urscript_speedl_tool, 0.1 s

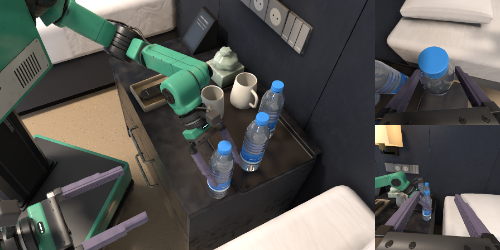R -94 461 220, 85 10 51, 51 3 -86, 80. L 95 665 384, 49 72 -49, -71 0 -71, 80. Camera 789, 0 79 62, 100 0 0

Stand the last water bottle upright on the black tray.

speedl(in_tool([0.000, 0.000, 0.000, 0.00, 0.00, 0.00]), a=5) # right
rq_move(0) # right
speedl(in_tool([0.000, 0.000, 0.000, 0.00, 0.00, 0.00]), a=5) # left
rq_move(129) # left
